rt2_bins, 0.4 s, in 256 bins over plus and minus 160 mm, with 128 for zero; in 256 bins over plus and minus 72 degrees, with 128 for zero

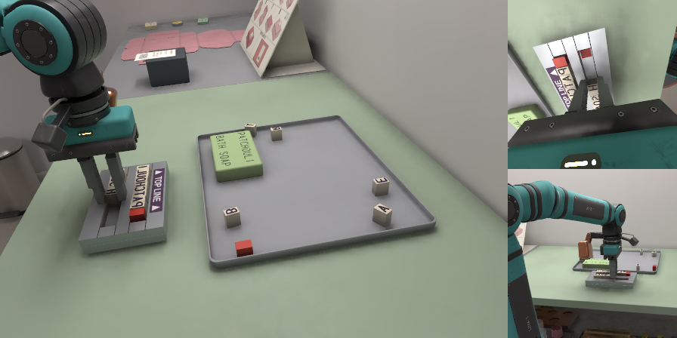R 503 -29 46, 0 0 -100, -97 -25 0, 19. Camera 769 -464 349, -10 85 -52, 99 7 -8

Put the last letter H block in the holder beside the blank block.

0 128 128 127 129 128 128 176
